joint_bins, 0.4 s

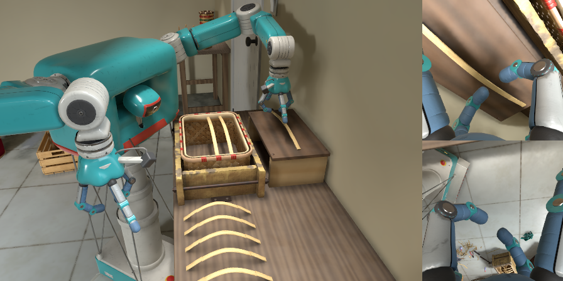R joints 83 96 -69 117 -72 91 -34, 378 -401 229, -1 0 -100, -28 -96 0, 21, tips 0 -17 111, 94 0 111, 0 17 111, -94 0 111. L joints 102 62 -92 98 -72 80 -90, 484 240 188, -1 0 -100, -80 -60 1, 23, tips 0 20 111, 96 0 109, 0 -16 111, -96 0 109. Torso joints 391. Base. Camera 786 -699 628, -45 75 -49, 87 50 -3

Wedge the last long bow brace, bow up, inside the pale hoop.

128 128 128 128 128 128 128 43 128 128 128 128 128 128 128 128 128 128 128 128 116 122 123 106 122 120 109 43 128 127 128 129 128 128 128 126 128 127 128 128 128 128 128 128
